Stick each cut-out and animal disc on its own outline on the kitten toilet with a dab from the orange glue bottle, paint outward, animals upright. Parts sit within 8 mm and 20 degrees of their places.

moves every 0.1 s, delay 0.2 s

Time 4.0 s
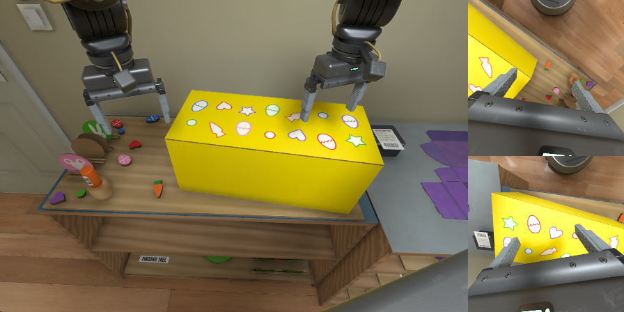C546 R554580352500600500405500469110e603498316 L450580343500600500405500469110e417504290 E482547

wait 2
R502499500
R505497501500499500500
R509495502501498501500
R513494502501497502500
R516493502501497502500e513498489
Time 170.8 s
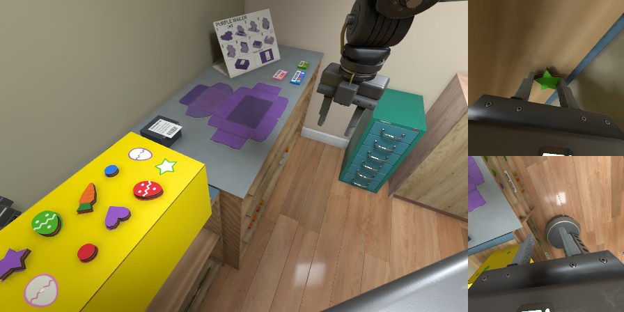C546 R558585346501600500581499441050e610504316 L343660326504598517402500522045e358561262 E482547

L539438503499504500500e494460489
L558435505499506499500e500460495
L568436506499507499500e506461502
L574436507499508500500e511461507
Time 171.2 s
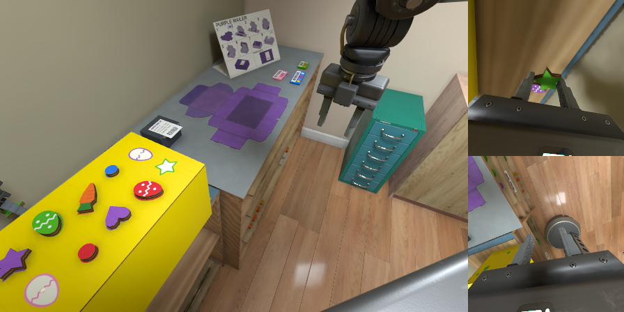C546 R558586346501600500581499441050e610504316 L357635328504598517404500527045e355545258 E482547

L576436506499508500500e518460514
L576436506499508499500
L575440506499508499500e530455520
L576452507499508499500e535458523
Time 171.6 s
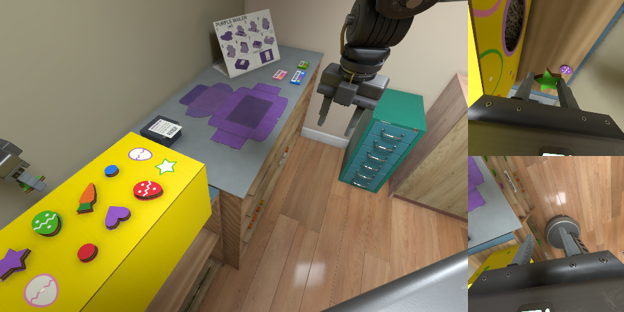C546 R557585346501600500581499441050e609504316 L386609330506598517407499537045e361529262 E482547

L575467507499508500500e537469526
L575484507500508500500e537484530
L575494507500508499500e539491532
L574500506500508499500e541495532
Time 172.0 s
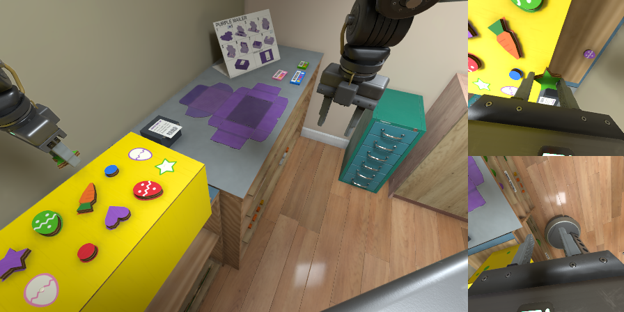C546 R557586346500600500581500441050e609504316 L417594333507599516412499547045e376515273 E482547

L573500506500508499500e546496532
L571500505500507500500e547498529
L566501505500507499500e546499526
L547504504500505499500
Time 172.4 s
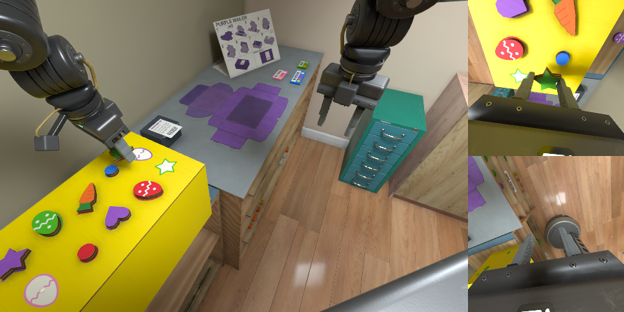C546 R557585346501600500581499441050e610504316 L447594335509599514418500557045e395513286 E482547

L527506503500503499500
L509506501
hold
L499500499
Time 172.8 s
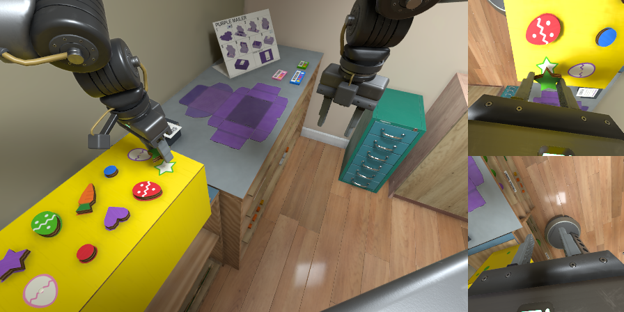C546 R557586346500600500581500441050e609504316 L460596336511599514421500561045e404515291 E482547

hold
hold
hold
L500504501
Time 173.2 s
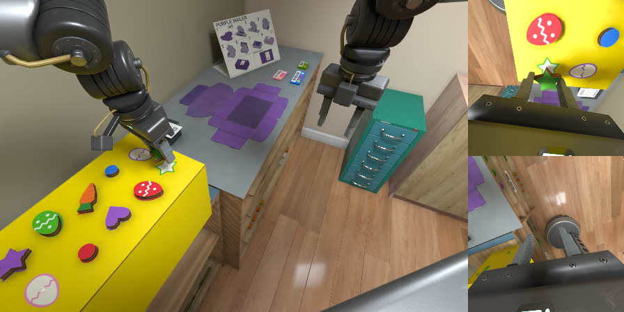C546 R557586346500600500581500441050e609504316 L460596336511598514420500561045e404515291 E482547

L500509501
L500518500
L500524500
L500522500
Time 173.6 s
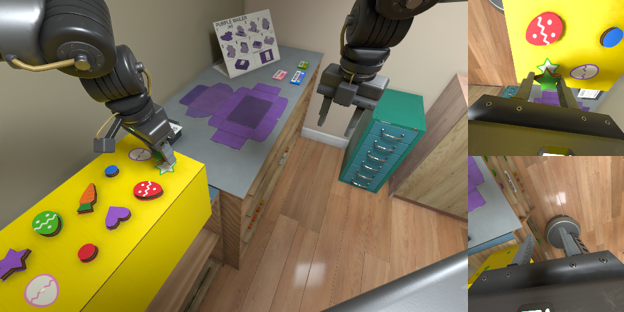C546 R557586346500600500581500441050e610504316 L461600337511598514420500561045e404517292 E482547

L499513500
L499506499
L500502499500500500510
hold
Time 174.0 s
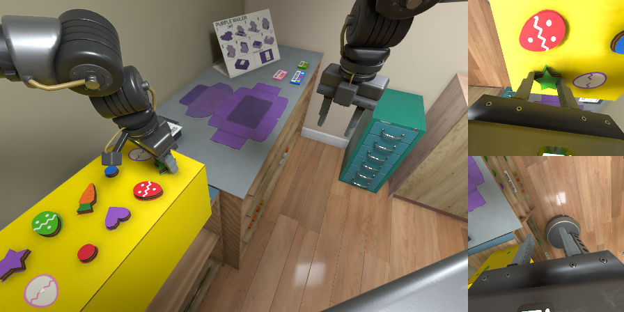C546 R557586346500600500581500441050e610504316 L461606336511598514420500561045e404522294 E482547

hold
hold
hold
hold
hold
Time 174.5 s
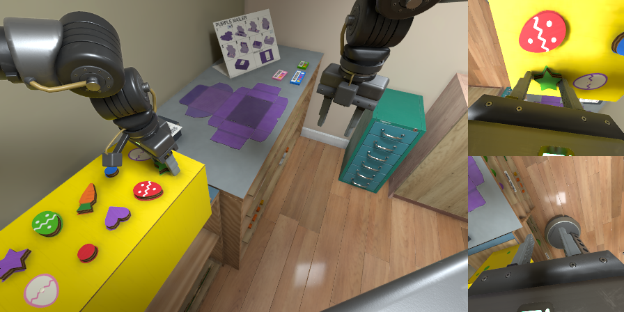C546 R557586346500600500581500441050e609504316 L461606336511599513420501561055e404522294 E482547

L498492500
L494484501501498500503
L479479505502492500500
L462480508502484499500e476488483
L444486512503477498500e467494480
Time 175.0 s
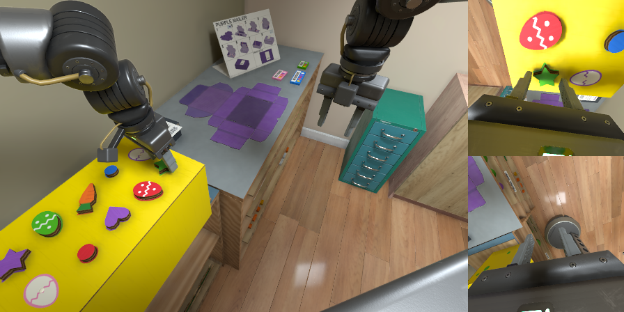C546 R557586346500600500581500441050e609504316 L457601337510598515418500557058e401519292 E482547

L432494515503473498500e462502479
L426499516504470499500e462506479
L426501516504470499500e467507480
L427504516505470500500e471509482
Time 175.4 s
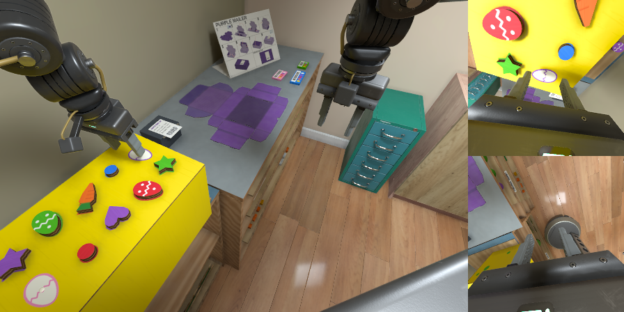C546 R558586346500600500581500441050e610504316 L432597343506597522403500524058e387518283 E482547

L427509516505470501500e476513486
L426525516505470501500e479522492
L425543515504470501500e482532497
L424557515504470502500e486540502
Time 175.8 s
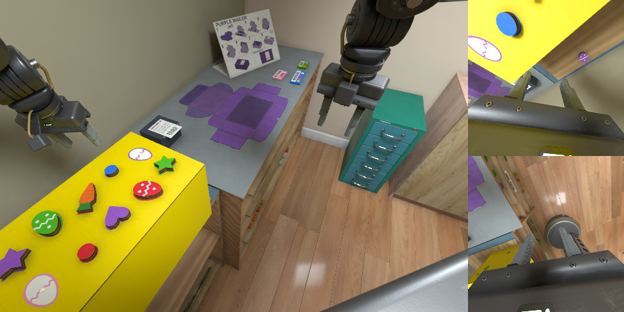C546 R557585346500600500581500441050e609504316 L402602350495596529402500482058e376524278 E482547

L426562516504470503500e492545506
L431564514504472503500e498546509
L439564512504476503500e502551510
L459561508503484502500e505551510
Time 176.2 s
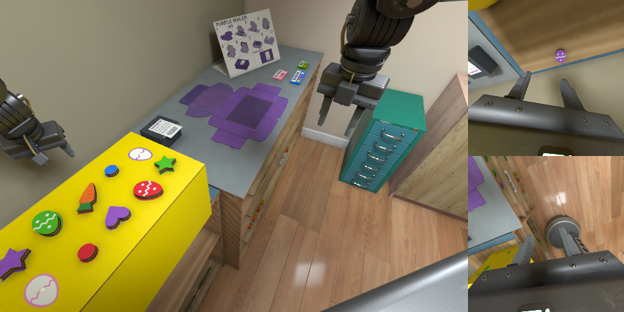C546 R558585346500600500581500441050e610504316 L372626356481594528417500443058e373541279 E482547

L479557504502491502500
L494541502
L501524501
L503509501
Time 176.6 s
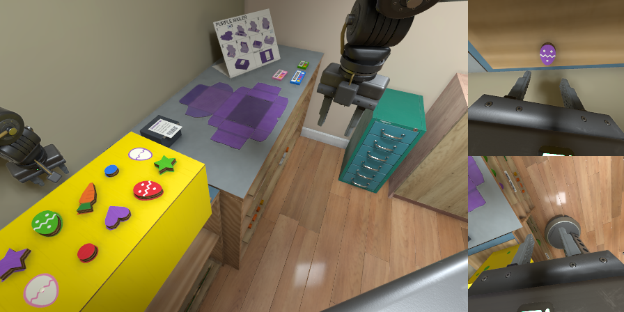C546 R558585346501600500581500441050e610504316 L360647357474593527428500431058e376558283 E482547

hold
L501500501
hold
hold
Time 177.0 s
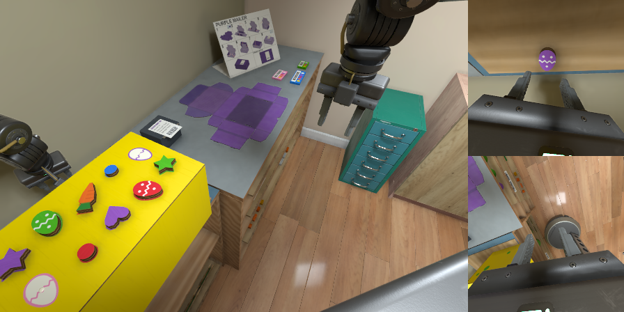C546 R557585346500600500581500441050e610504316 L360650358474593527427500431058e376560283 E482547

L500500500
hold
L500503500
L501507501
L501516501
L501524501
L500530499
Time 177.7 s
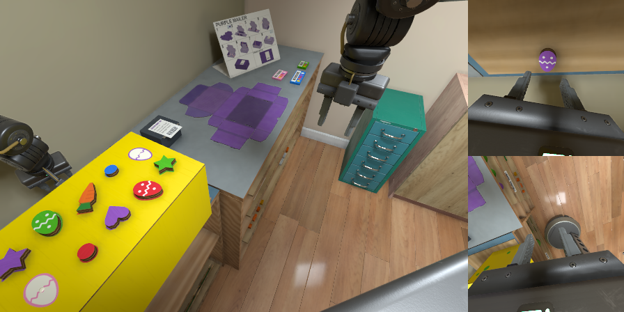C546 R557585346500600500581500441050e610504316 L361652358474593527427500431058e377562284 E482547

L500528500
L500521499
L500511500
L500504500
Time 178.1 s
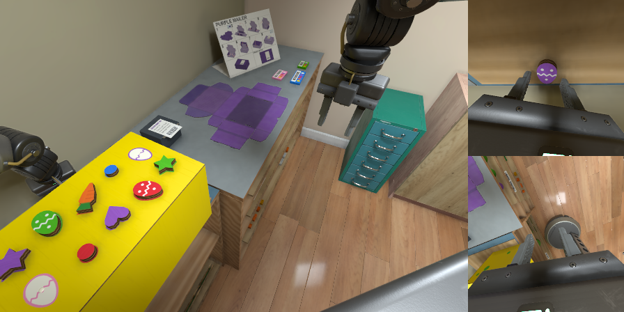C546 R557585346500600500581500441050e610504316 L361663358474593527427500431058e380570285 E482547

hold
hold
L500500500500500500479
hold
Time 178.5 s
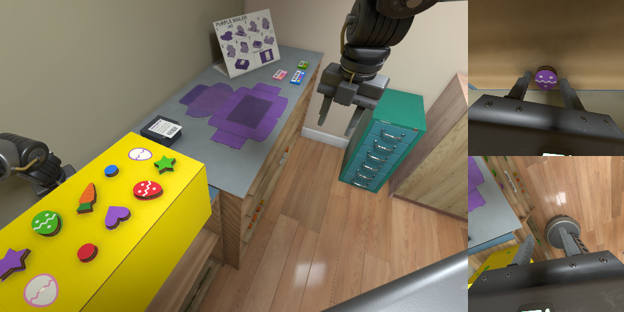C546 R557585346500600500581500441050e609504316 L361665358474593527427500431058e380571285 E482547

hold
hold
L500499500500500500495
hold
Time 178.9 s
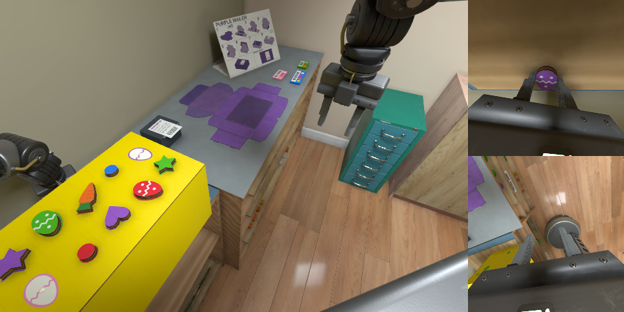C546 R557585346500600500581500441050e609504316 L361665358474593527427500431040e380571285 E482547

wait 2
L500495500
L500487500
L501470500e492476499
L504455499500503499500e486466495
L513443499500513499500e480456488
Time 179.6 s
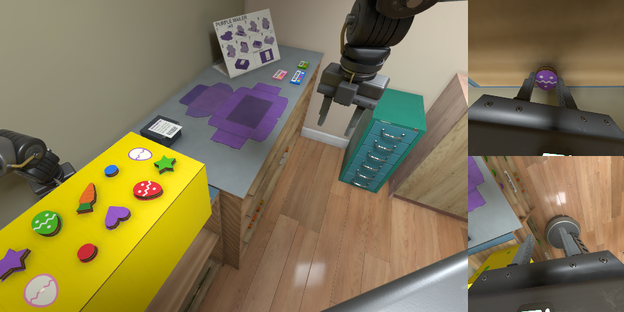C546 R558585346500600500581500441050e610504316 L361660358474593527427500431040e379567284 E482547

L525440498499524500500
L538438497499537500500
L548438497500546500500
L553438496500551500500e490456483
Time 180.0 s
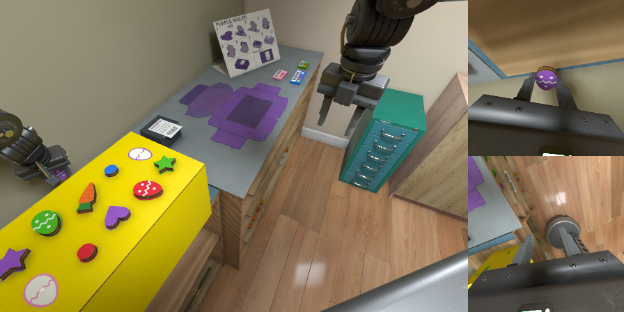C546 R557585346500600500581500441050e610504316 L370636358483593534410500456040e370549278 E482547

L554439495499552499500e498457488
L555439495499552499500e505459493
L555441493499552499500e511462498
L554449493500552500500e518465505
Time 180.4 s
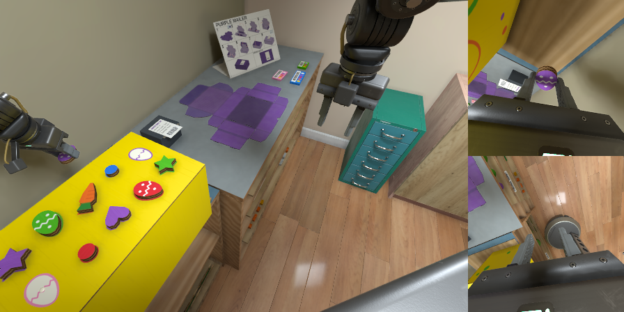C546 R557586346500600500581500441050e610504316 L391611356510593536404500526040e368532273 E482547

L554459492500553500500
L553477491500552500500
L553489491500552499500
L551498491499552499500
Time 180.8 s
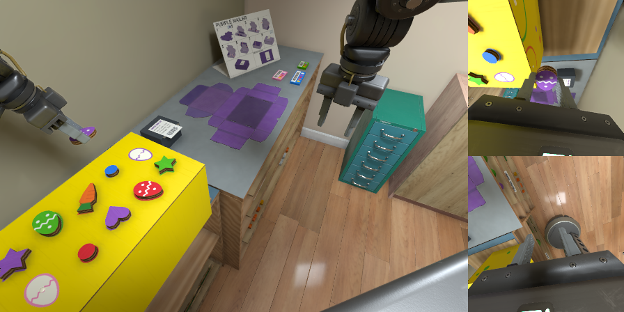C546 R557586346500600500581500441050e609504316 L413594352531593521446499584040e377520276 E482547

L550500491500552500500e550486528
L547501491500549500500e555485526
L543500491500545500500
L529503493500532500500
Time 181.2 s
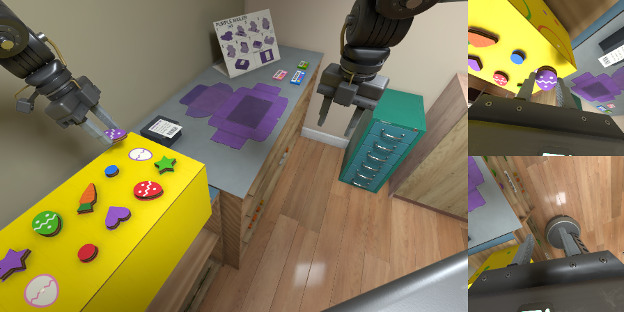C546 R558586346501600500581499441050e610504316 L433594348537593494515500599040e396514287 E482547

L516506496500519500500
L505506498500508500500
hold
hold
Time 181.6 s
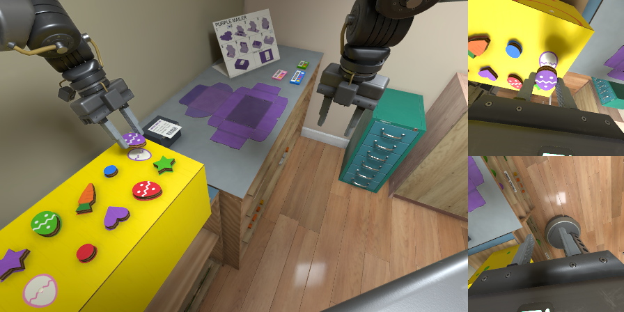C546 R557586346500600500581500441050e609504316 L442595347533593482546501589040e408514292 E482547

hold
hold
L501504500501499500500
L500509501501498500500
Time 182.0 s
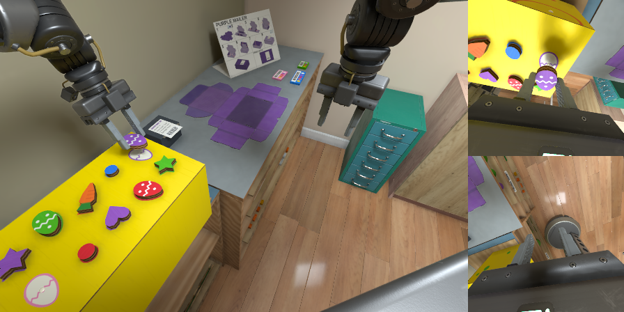C546 R557586346500600500581500441050e609504316 L442596347533593482546501589040e408514292 E482547

L500517500500498499500
L500523500
L500522500500499500500
L500514500
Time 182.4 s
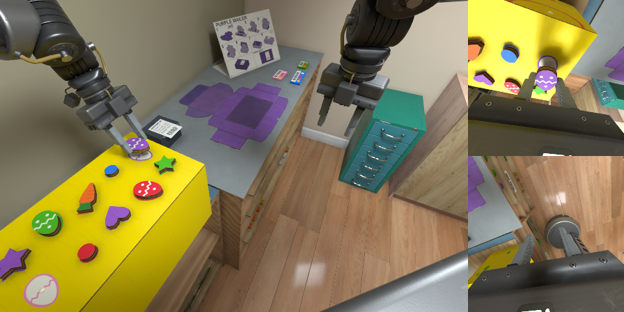C546 R558586346500600500581500441050e610504316 L442602347534593483544500590040e406518293 E482547

L500506500
L500501499500500500510
hold
hold
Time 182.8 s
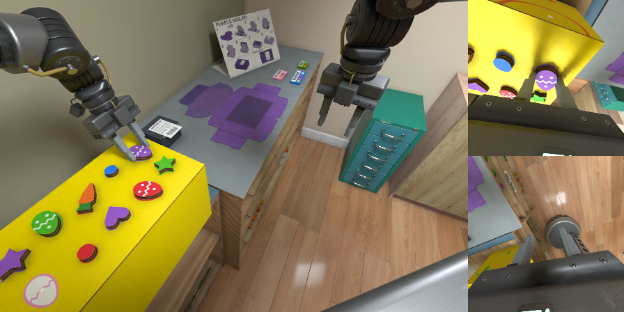C546 R557586346500600500581500441050e609504316 L442605347534593484543500590040e405520294 E482547

hold
L500500500
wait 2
L500496500
L500491498
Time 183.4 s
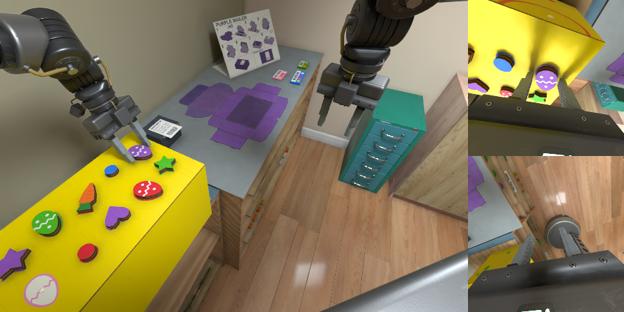C546 R557586346500600500581500441050e609504316 L442606347534593484543500590050e405520294 E482547

L500482492
L499477487
L499478488
L500486493
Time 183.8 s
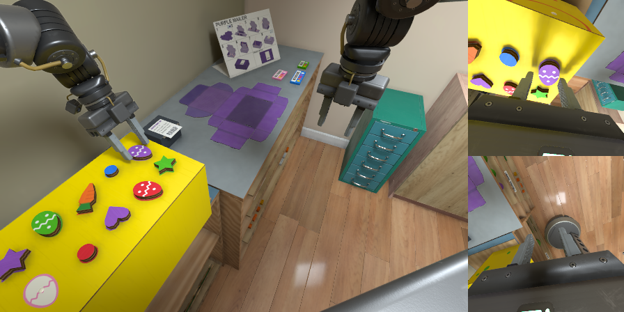C546 R557586346500600500581500441050e609504316 L442600344534593484543500590050e403515291 E482547

L500494498
hold
hold
hold
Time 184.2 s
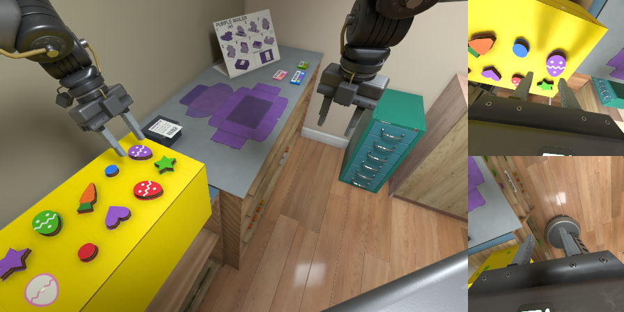C546 R557586346500600500581500441050e609504316 L442596342534593484543500590050e403513289 E482547

hold
hold
B500500501
B500500508
